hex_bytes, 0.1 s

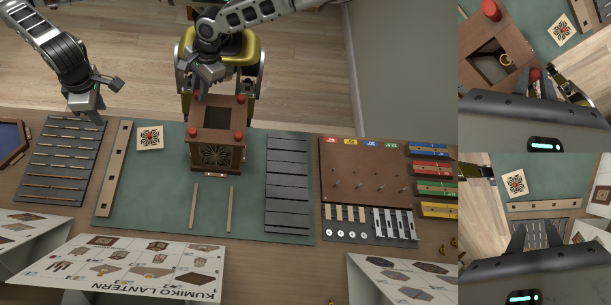R -309 663 440, 0 100 0, 9 0 -100, 38. L -66 689 531, -19 97 -17, -64 1 77, 22. Base. Camera 1746, 2 89 45, 100 -3 0

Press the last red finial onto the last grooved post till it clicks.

800800800800800800A7C7F7800824800800800FFF800800800
